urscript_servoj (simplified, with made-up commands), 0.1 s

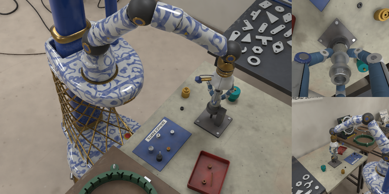R joints -12 36 30 89 -19 61 -73, 485 276 153, -1 1 -100, -49 87 1, 31, tips 0 -25 146, 19 13 146, -20 12 146. Torso joints 499. Base. Camera 983 -476 1213, -49 39 -78, 60 80 2
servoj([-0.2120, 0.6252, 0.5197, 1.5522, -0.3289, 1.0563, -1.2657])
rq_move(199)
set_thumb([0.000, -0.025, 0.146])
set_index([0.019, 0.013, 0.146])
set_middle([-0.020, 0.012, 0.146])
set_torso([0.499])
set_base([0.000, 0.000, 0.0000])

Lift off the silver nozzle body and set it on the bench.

servoj([-0.1412, 0.6491, 0.6283, 1.5496, -0.4054, 1.0799, -1.6929])
rq_move(225)
set_thumb([0.000, -0.007, 0.138])
set_index([-0.003, -0.002, 0.132])
set_middle([0.003, -0.002, 0.133])
set_base([0.000, 0.000, -0.0004])
